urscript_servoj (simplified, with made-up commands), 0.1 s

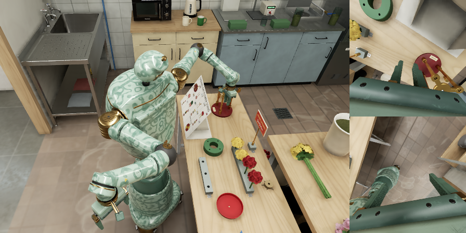R joints 95 -9 67 108 23 145 22, 332 -484 1242, 0 0 -100, 0 -100 0, 110. L joints 73 112 -94 107 115 -77 -103, 221 583 1025, 2 -4 -100, -87 49 -4, 26. Torso joints 440. Base. Camera 736 -646 2118, -45 56 -70, 77 64 2
right: servoj([1.6516, -0.1645, 1.1718, 1.8781, 0.4039, 2.5313, 0.3838])
right: rq_move(0)
left: servoj([1.2743, 1.9464, -1.6387, 1.8755, 2.0051, -1.3498, -1.8004])
left: rq_move(195)
set_torso([0.440])
set_base([0.000, 0.000, 0.0000])

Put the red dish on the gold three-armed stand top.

left: servoj([1.2388, 1.8588, -1.6315, 1.9594, 1.9211, -1.2945, -1.6358])
set_base([0.000, 0.000, -0.0001])
